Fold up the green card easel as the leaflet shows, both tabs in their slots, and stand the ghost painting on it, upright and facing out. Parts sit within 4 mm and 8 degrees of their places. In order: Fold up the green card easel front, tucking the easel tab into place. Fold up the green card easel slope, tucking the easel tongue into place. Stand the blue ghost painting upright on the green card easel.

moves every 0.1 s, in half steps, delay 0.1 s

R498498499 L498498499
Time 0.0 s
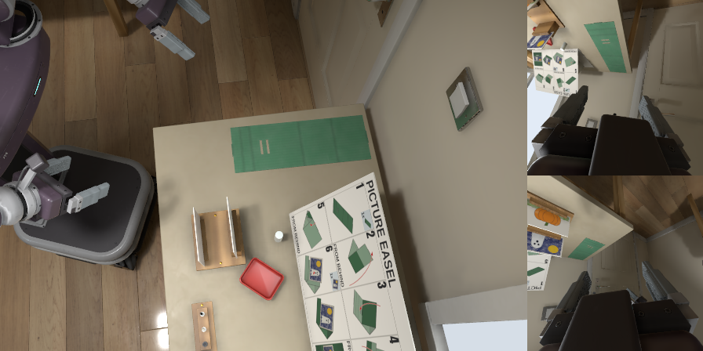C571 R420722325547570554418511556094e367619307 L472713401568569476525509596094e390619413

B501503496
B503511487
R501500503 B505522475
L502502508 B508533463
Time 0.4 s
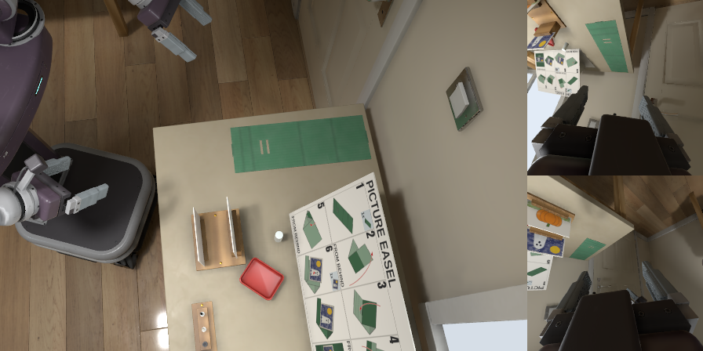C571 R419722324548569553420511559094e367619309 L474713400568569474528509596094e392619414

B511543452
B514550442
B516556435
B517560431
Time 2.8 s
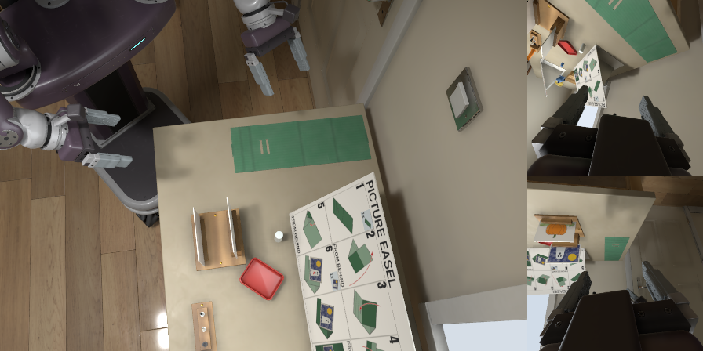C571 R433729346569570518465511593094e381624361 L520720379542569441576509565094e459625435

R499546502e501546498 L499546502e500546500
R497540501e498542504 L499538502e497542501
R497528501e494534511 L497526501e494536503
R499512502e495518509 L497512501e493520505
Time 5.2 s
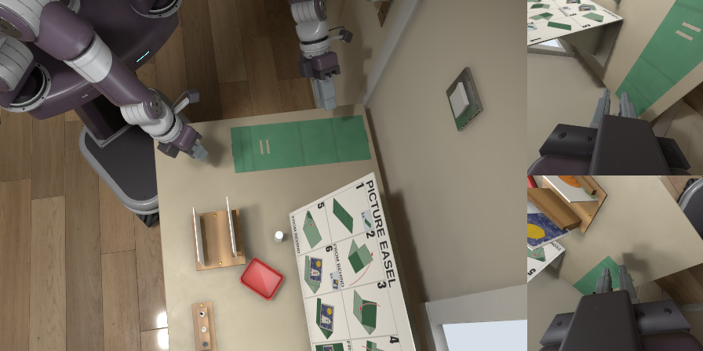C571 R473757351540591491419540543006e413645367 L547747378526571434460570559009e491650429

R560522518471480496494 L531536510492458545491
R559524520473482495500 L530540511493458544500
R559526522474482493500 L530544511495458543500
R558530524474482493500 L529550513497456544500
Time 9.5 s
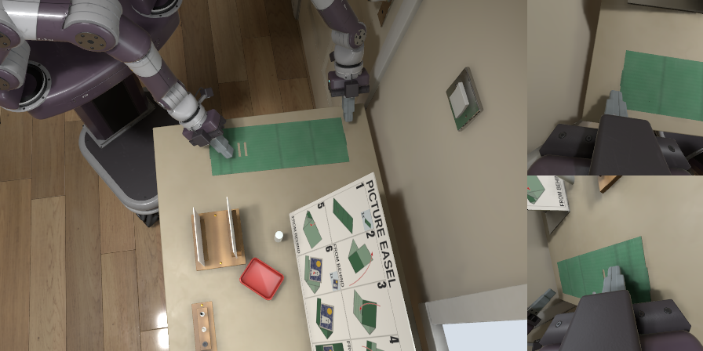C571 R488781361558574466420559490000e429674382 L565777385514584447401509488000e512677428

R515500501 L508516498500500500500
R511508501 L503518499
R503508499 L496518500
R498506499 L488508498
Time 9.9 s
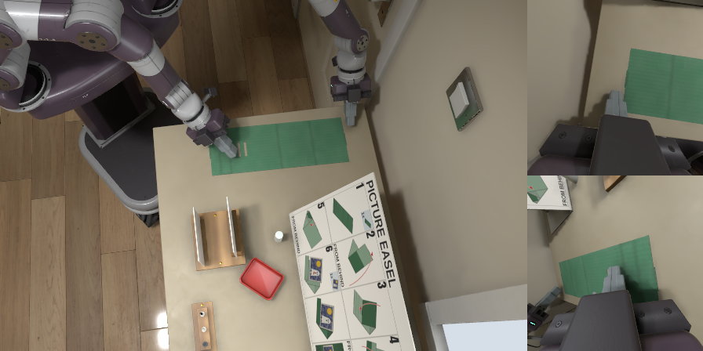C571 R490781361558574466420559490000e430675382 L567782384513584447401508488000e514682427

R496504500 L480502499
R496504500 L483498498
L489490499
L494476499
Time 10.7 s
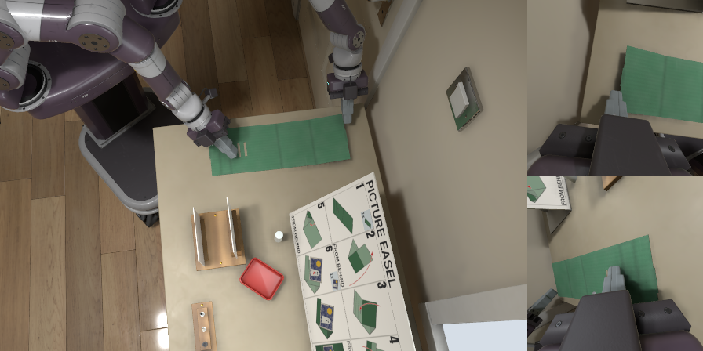C571 R490782361558573465420559490000e430676382 L564776384514583447401509488000e511676427

L463454494
L456458493
L454466494
L457480495
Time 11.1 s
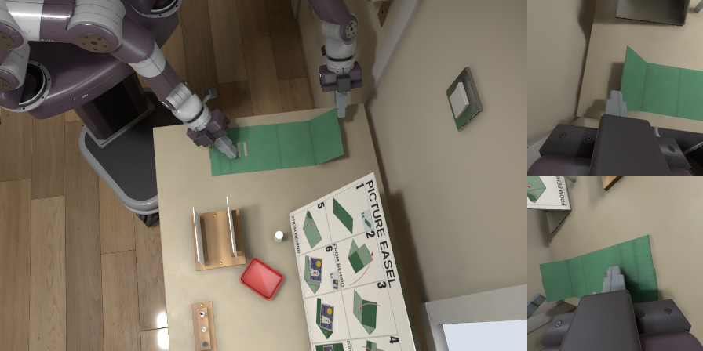C571 R490782361558573465420559490000e431676382 L557766383515583447401509488000e505665427

L464496495
L473504495
L474504498
L451502494
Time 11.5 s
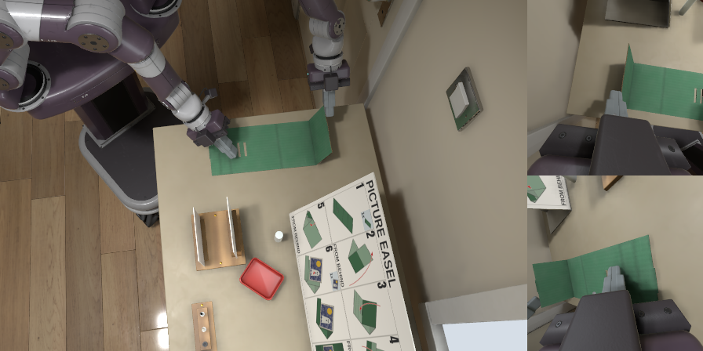C571 R490782361558573466420559490000e431676382 L550764382514584447401509488000e502661426

L430502492
L449500493
L480500499
L496500500
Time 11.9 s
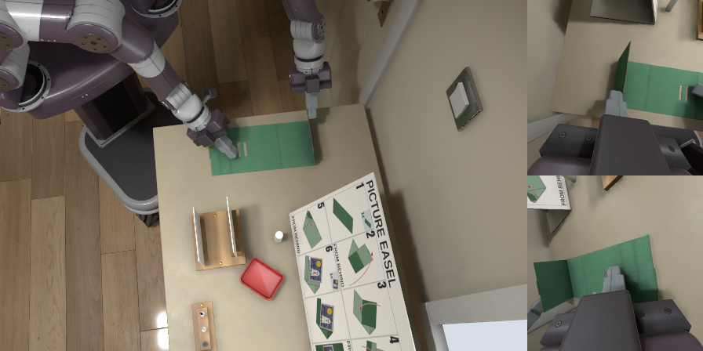C571 R490782361559573466420559490000e431676382 L539765381514583447401509488000e498657425

hold
hold
L507530499500500509500
L517564498498500517500
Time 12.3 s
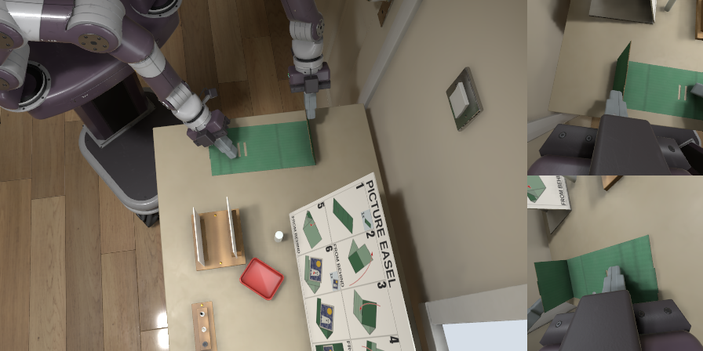C571 R490782361558573466420559490000e431676382 L539765381514584447401509488000e498657425

L524574501498498512500
L525566504500498504500
L512544502
L500522500
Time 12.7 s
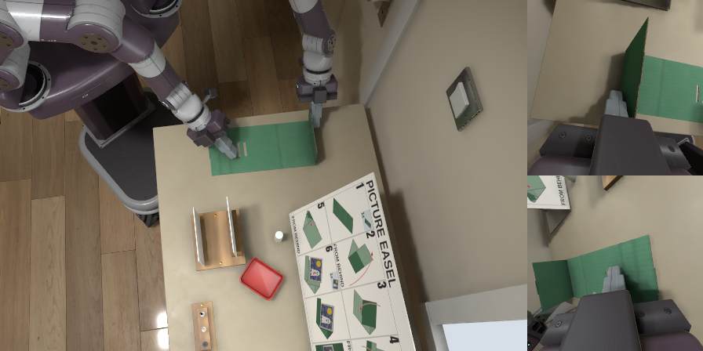C571 R490782361558574466420559490000e430675382 L544780381506584446401499488000e508671424

L489508499
L485500499
L487494500
L492488498
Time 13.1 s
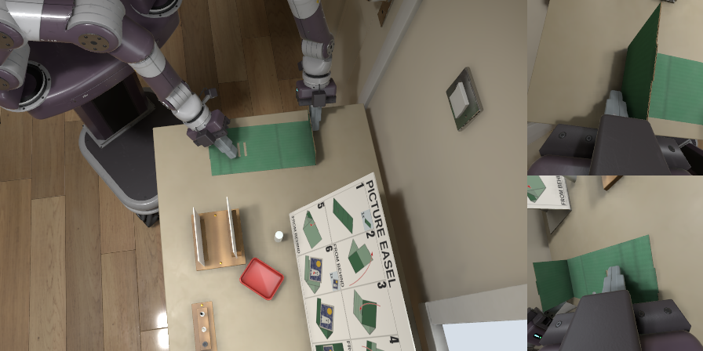C571 R490782361558574466420559490000e430676382 L543783381507584446401500487000e508673423

L492476498
L488464496
L481454497
L473446495
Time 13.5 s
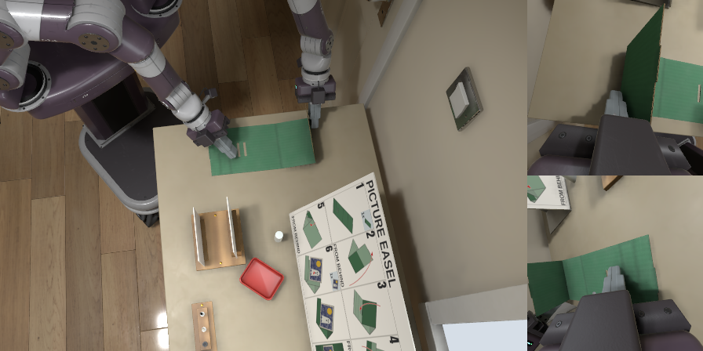C571 R490782361558574465420559490000e430676382 L542778381507584447401501487000e506669424

L461444493
L450448492499502502522
L449460493
L447476493500500504537
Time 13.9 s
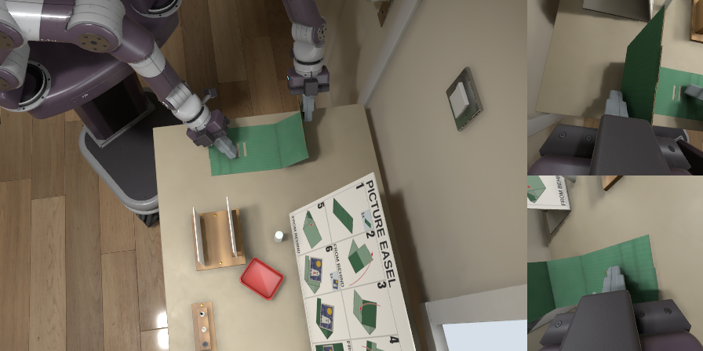C571 R490782361558574465420559490000e431676382 L536765380508584446401501487011e498658424

L459480492499500502500
L460484495500502500524
L462474496
L463464494500500500512
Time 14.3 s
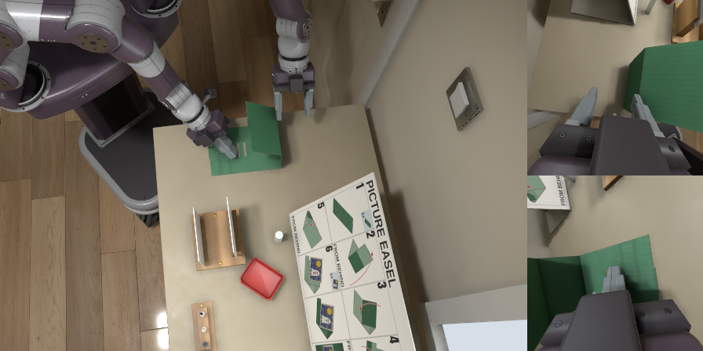C571 R490782361558574466420559490000e431676382 L526761379507584446401500488072e492652424

L450466492
L438478492
L453504495
L474532498499500502497
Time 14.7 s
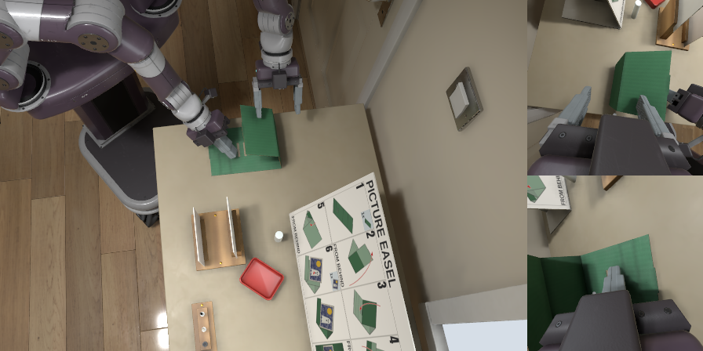C571 R490782361558574466420559490000e431676382 L516755378507584446401501487084e483645424

L486544497
L488546498500502500491
L491542500
L495538502500500500489
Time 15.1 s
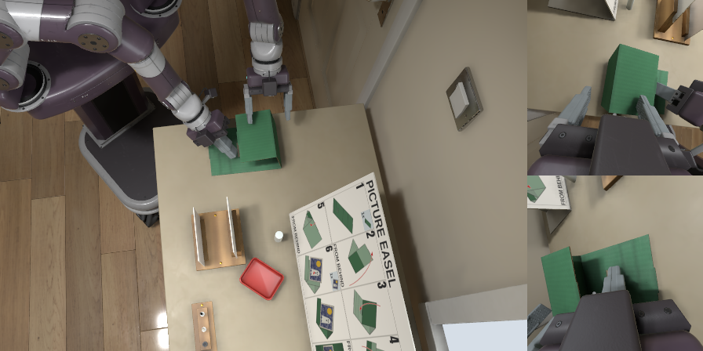C571 R490782361558574466420559490000e431676382 L512764377506584446401500488084e487651420

L488534501
L480534499
L479532498
L479530498501500498493
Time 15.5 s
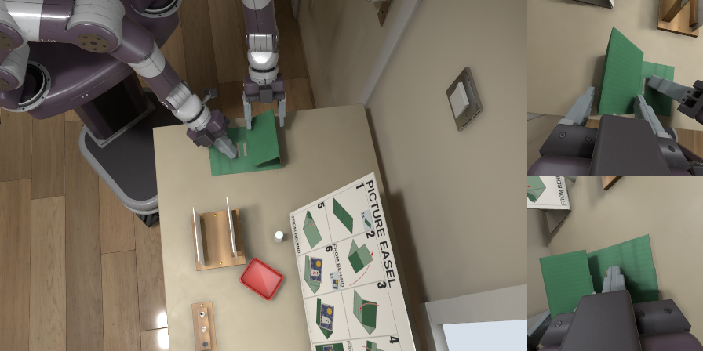C571 R490782361558574466420559490000e431676382 L509772377506584446401499488073e490657417

L487518500
L496506500500500500493
L500498500500500500495
L500498500500500500494
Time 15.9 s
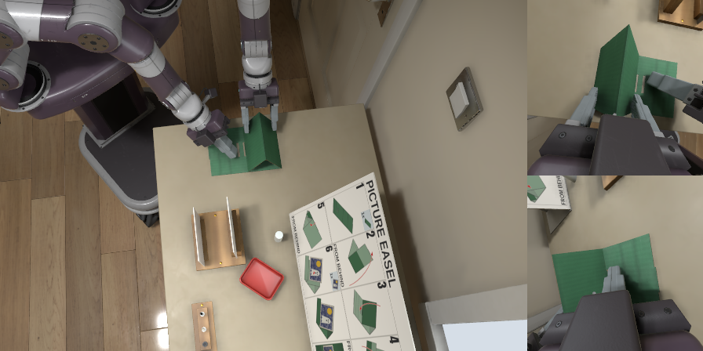C571 R490782361558574466420559490000e431676382 L507777377507584446401500488061e491661416

hold
L500498500
L502500501
L500502500
hold
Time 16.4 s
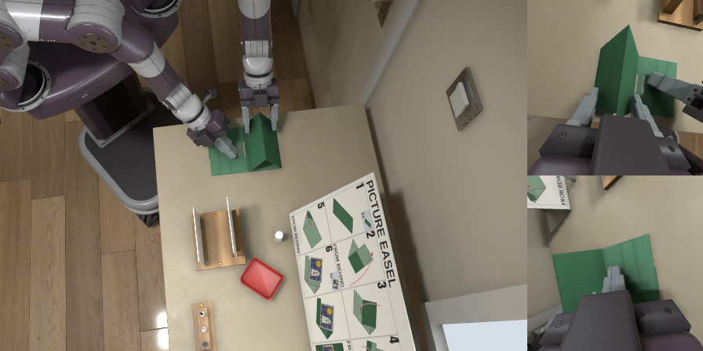C571 R490782361559573466420559490000e431676382 L507777377506584446401500488060e491661416

L500502500500500500520
hold
L500500500
hold
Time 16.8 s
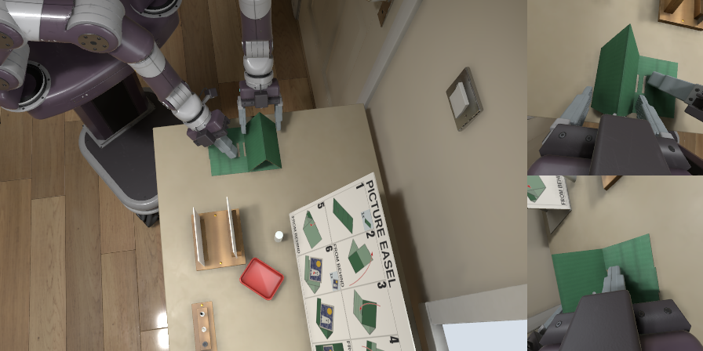C571 R490782361558574466420559490000e431676382 L507777377506584446401500488080e492661416

hold
hold
R498496499 L497476496499498506496
R496490500499502502510 L497454494499498515480
R487486507494502511509 L499444493497500523500
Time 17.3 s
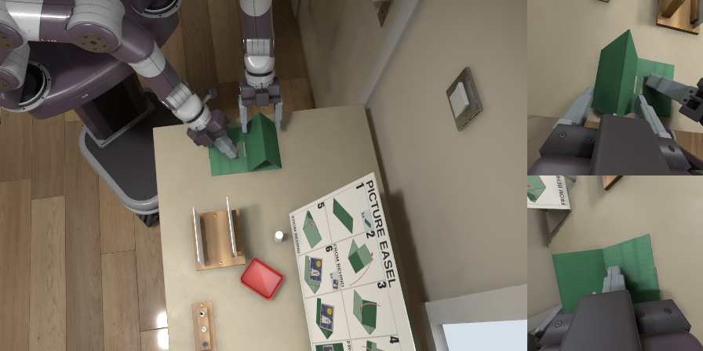C571 R490782361558574466420559490000e430675382 L507774376504584446401496487062e491659416

R475488516491502522508 L500440491495500527468
R473490522490502528500 L501446489497500528500
R470496523489502530509 L502456488498500526470
R470498523487504529500 L501476489499500520500
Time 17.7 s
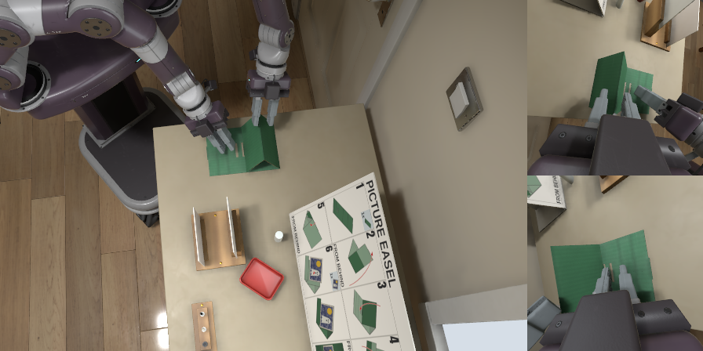C571 R486779365545580460411544488027e432670386 L508762374488582444404477487013e490652420

R470500523486504531510 L498496492498500512500
R470500523488502532500 L497508494
R467500523489502530508 L499512497
R468504522489504530500 L498512499
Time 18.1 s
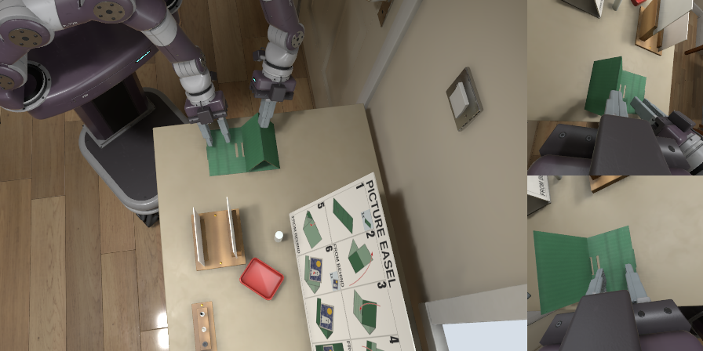C571 R480780370525584451403521487045e436669393 L508762372482580443406469487000e492653420

R472510519490504527500 L498510499
R482514513493502517500
R494514503497500505500 L497500501
hold
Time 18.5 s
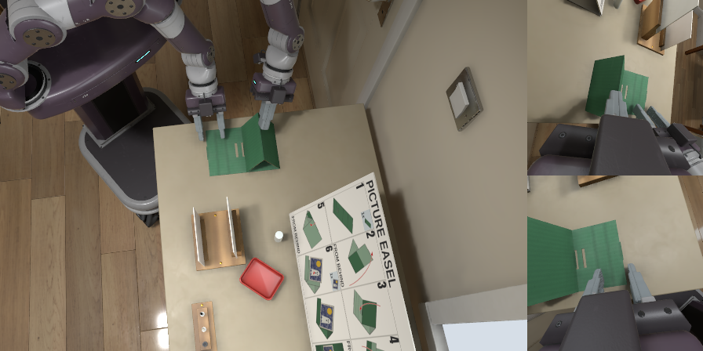C571 R476782374510584446401505488045e438672398 L508764372482580443406469487000e493655419

hold
hold
R497502501 L498500499
R499502502500502500500 L498504499
R504504502
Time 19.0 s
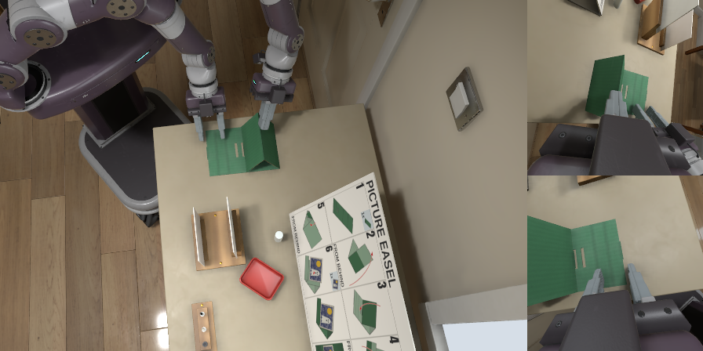C571 R475783374510583446401504488045e439673398 L508764372482580443406469487000e493655419

R510504503
R516504504
R514504503502500496500
R511500501503498490500
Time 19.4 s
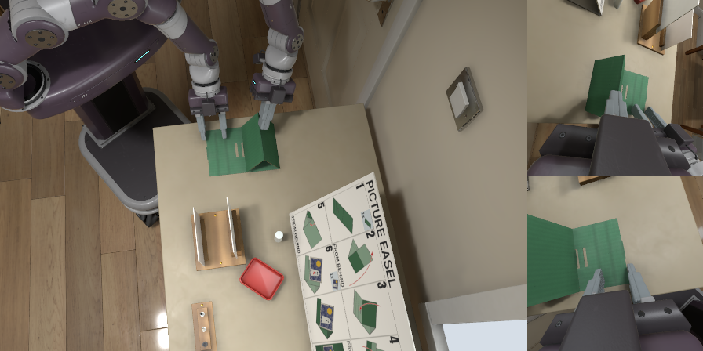C571 R477783374510583446401504489046e440674399 L508764372482580443406470487000e494655419

R504496500503498481500
R503492499504500471500
R501488498504500463500
R498484499504500462500
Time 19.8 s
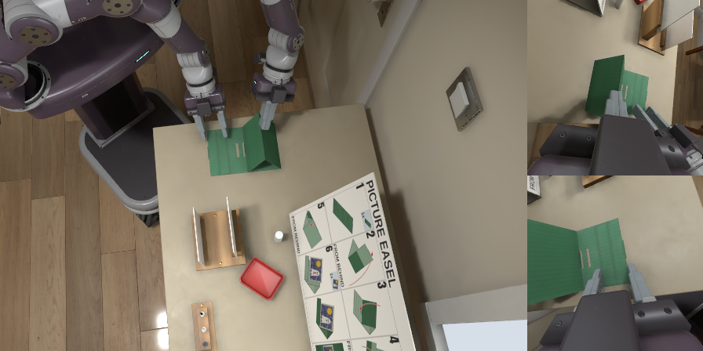C571 R477781374525581447403523489046e436671399 L509764372482580443406470487000e493655419

R499480502506500463500
R501478503506500467500
R504478502504498475490
R504482500499500493500 L493502501
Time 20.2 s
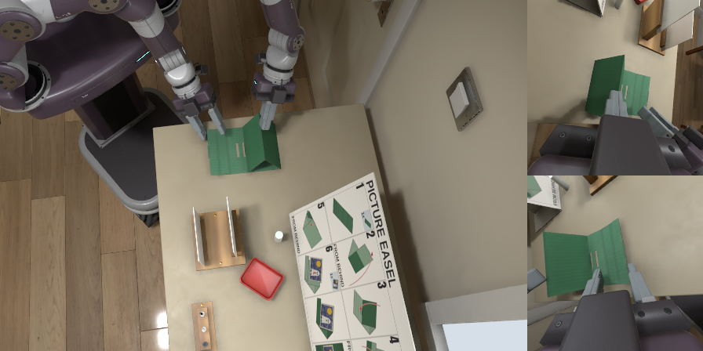C571 R477778374542576450410543490044e432669398 L509764372482580443406470487000e493655419

R502486501498500512489
R504488502497500523500
R503490499495500531491
R504492500495500536500
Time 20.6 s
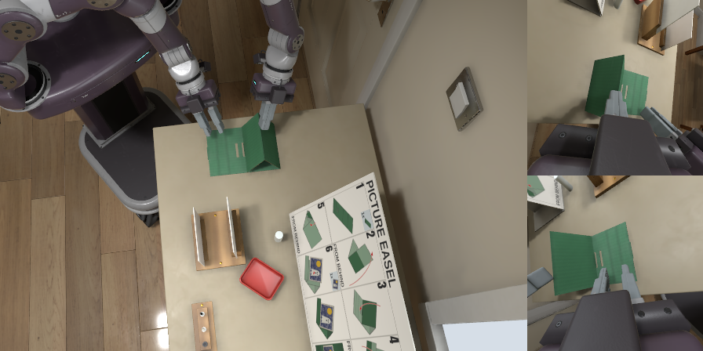C571 R478775374534578448406534489016e432666398 L508764372482580443406469487000e493655419

R506496501497500535500
R502508501498500529500
R497520501498500521500
R497526501497500514500
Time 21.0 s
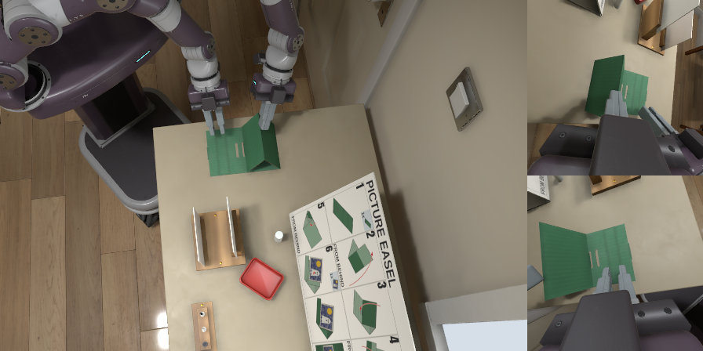C571 R480776374515583447401510489016e436668398 L508764372482580443406469487000e493655419

R497528501499500511500
R502524501500500509500
R506520501500500504510
R504506500501500489500
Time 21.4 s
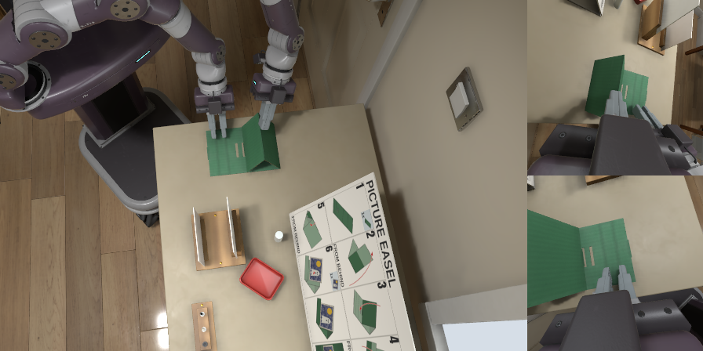C571 R480782374507584446401501489016e440674398 L508764372482580443406469487000e493655419

R503490499502500471521
R507482499504500463500
R512478502506500463500
R514478503505498464500
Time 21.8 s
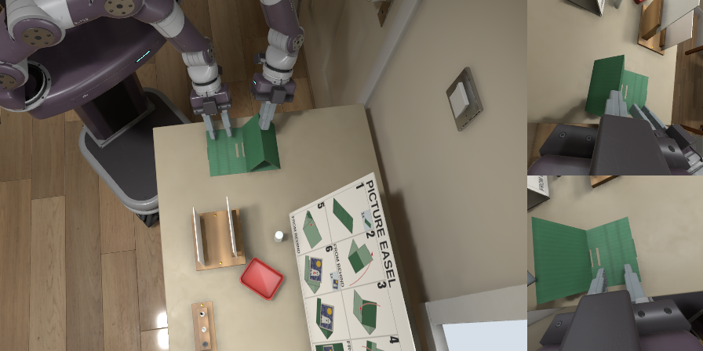C571 R482780374524581447403522489037e438672398 L508764372482580443406469487000e493655419

R514480503504500463500
R519486503504500463500
R519490503505500464500
R519494503505500464500
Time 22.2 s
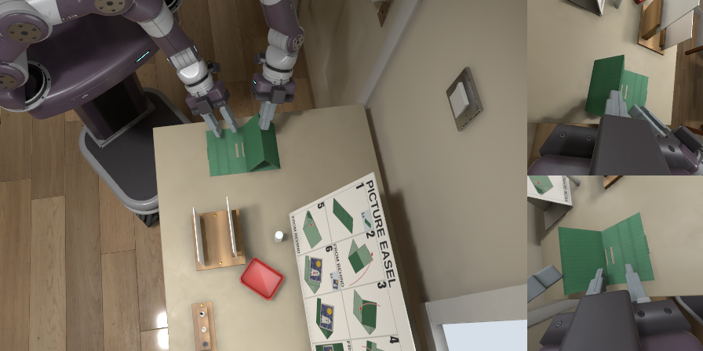C571 R486777375546573450413548490037e434670398 L508764372482580443406469487000e493655419

R517498502504500466500
R508498502503500477500
hold
hold
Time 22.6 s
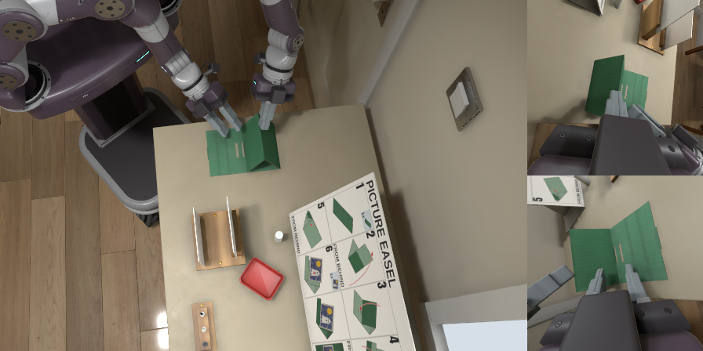C571 R489776375560564452424564492037e433674399 L508764372482580443406469487000e493655419

hold
R489502499498500512500
R480504496496500525504
R469506495495500536500
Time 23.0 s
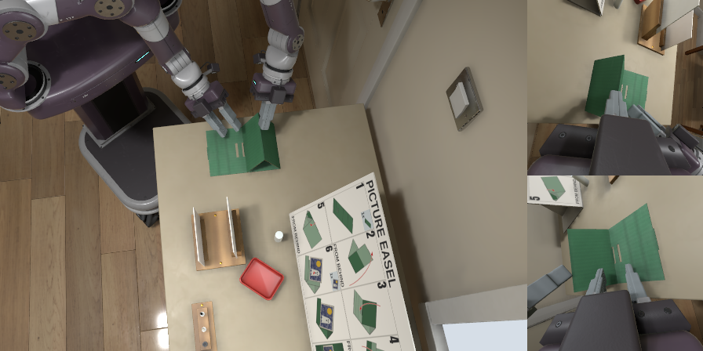C571 R488777375555567451420559491039e433673399 L508764372482580443406469487000e493655419

R463506494495500545500
R458508494494500549500
R457508495494502549504
R459516496495502547500
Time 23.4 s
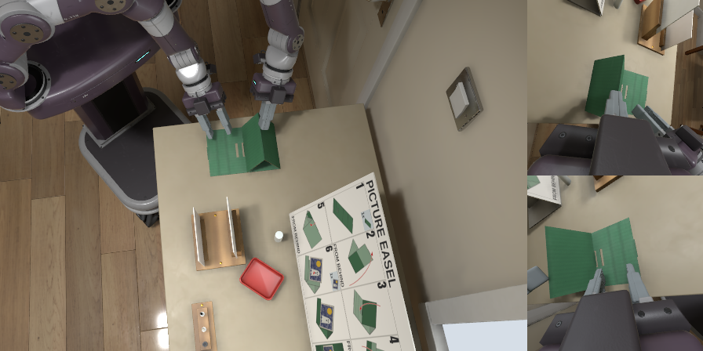C571 R480778374531580448405529489045e435669398 L508764372482580443406469487000e493655419

R463524496495500543500
R477524497498500526500
R489516499
R496510500
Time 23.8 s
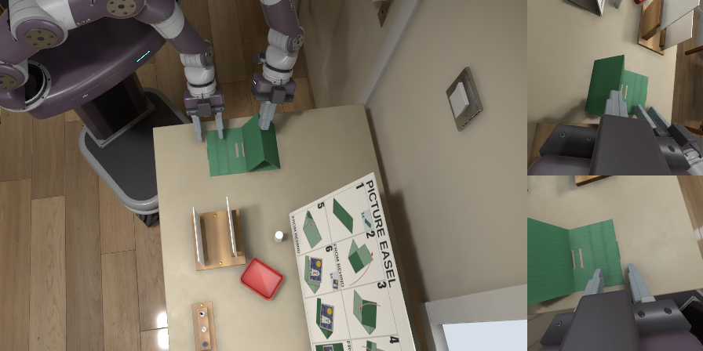C571 R474783373510584446401505489045e439672399 L508764372482580443406469487000e493655419

hold
hold
R502506501
R508502502
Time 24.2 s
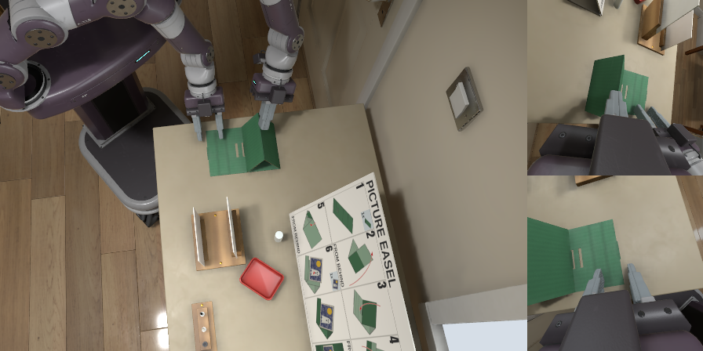C571 R474783374510583446401504489044e439673399 L508764372482580443406469487000e493655419

R512500502
R515502501
R515502501
R515502501
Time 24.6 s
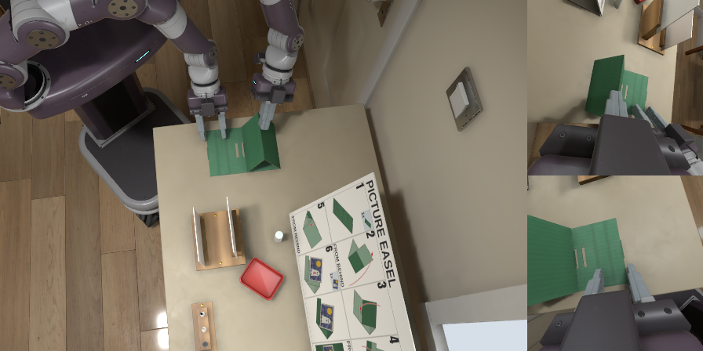C571 R477783374509584446401504489044e440673399 L508764372482580443406470487000e493655419

R511502501501498498500
hold
hold
R505498498502500488500
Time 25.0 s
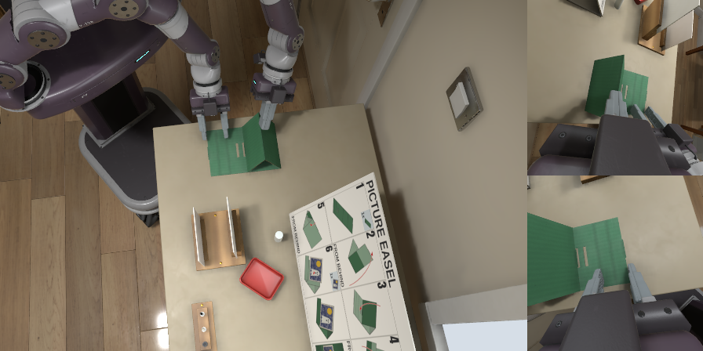C571 R478783374509584446401504489046e440674399 L509764372482580443405470487000e493655419

R505494498503500477500
R503490499502498470500
R501486498504498463500 L494502499501502503500
R501482498504500462500
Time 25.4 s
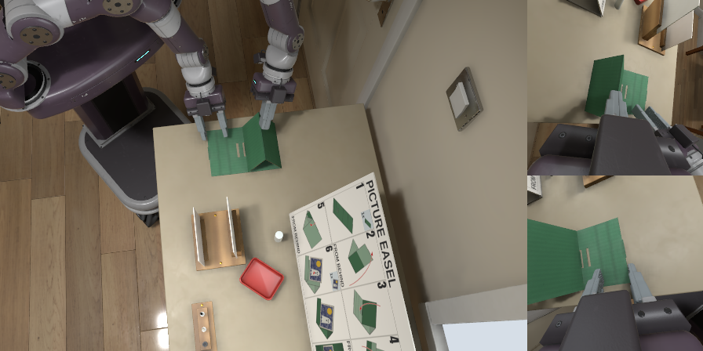C571 R478781374523582447403520488046e438672399 L509764372482580443406470487000e493655419

R500480500504500466500
R501486503504500480500 L491502500500500500500
R502494501502500492500
R502496501
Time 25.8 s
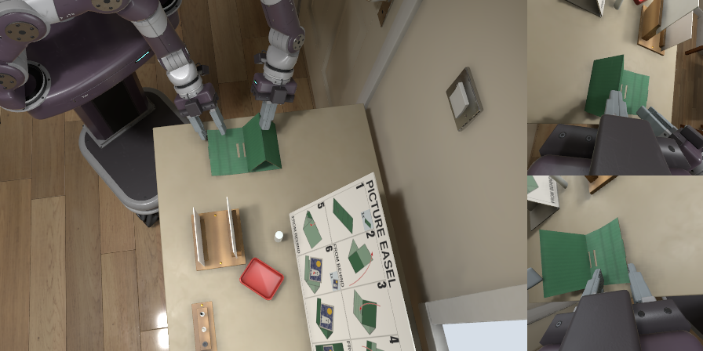C571 R477779374538577449408538489046e433669398 L509764372482580443406470488000e494655419

hold
hold
R504490502502500488500
R504482502503500481490
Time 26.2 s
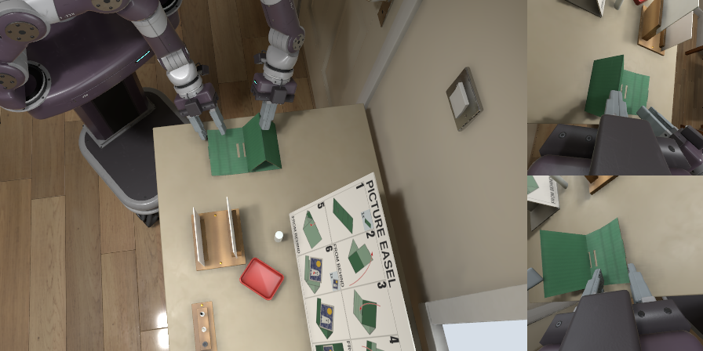C571 R477779374539577449408539489046e433669398 L509764372482580442406470488000e493655419

R504480500500500491500
R496504500498500504500 L501500498501500498510
R494512499500500504500 L501500498500500500505
hold
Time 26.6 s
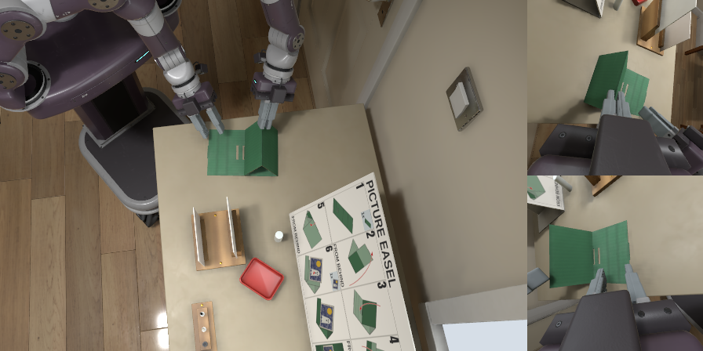C571 R477778374541576449410542490036e432668398 L509763372482580442405470488008e493655419

hold
L497498501501500498500
R497498501500500500503
R496500500500504509500 L498496499
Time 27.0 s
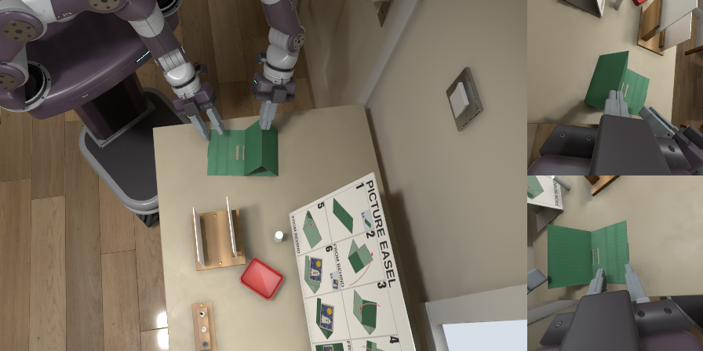C571 R477778374541576450410542490036e432668398 L509763372482580442405470488000e493655419

R496502500499506520506 L498492499500502500500
R496504500498510530500 L499492493500514500500
R493506501498512538503 L500496487502526501500
R492514502498512538500 L500502491502518501500
